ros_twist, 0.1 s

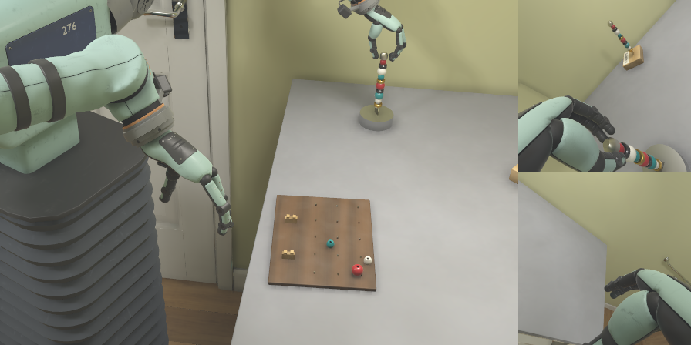R 483 -145 308, 0 0 -100, 100 0 0, 81, tips 13 -10 103, 18 89 104, 3 90 105. L 405 642 181, 1 0 -100, -91 -42 -1, 22, tips 13 -22 105, 20 -57 105, 5 -56 105. Base. Camera 923 -671 875, -44 67 -60, 84 55 0

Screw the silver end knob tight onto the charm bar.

right_twist: {linear: {x: 0.000, y: 0.000, z: 0.000}, angular: {x: 0.00, y: 0.00, z: 0.00}}
right_gripper: {position: 0.081}
right_thumb: {thumb_x: 0.000, thumb_y: 0.000, thumb_z: 0.000}
right_index: {index_x: 0.000, index_y: 0.000, index_z: 0.000}
right_middle: {middle_x: 0.000, middle_y: 0.000, middle_z: 0.000}
left_twist: {linear: {x: 0.000, y: 0.000, z: 0.000}, angular: {x: 0.00, y: 0.00, z: 0.00}}
left_gripper: {position: 0.020}
left_thumb: {thumb_x: 0.001, thumb_y: -0.030, thumb_z: 0.009}
left_index: {index_x: 0.000, index_y: 0.020, index_z: 0.005}
left_middle: {middle_x: 0.000, middle_y: 0.025, middle_z: 0.009}
cmd_vel: {linear: {x: 0.000, y: 0.000}, angular: {z: 0.00}}
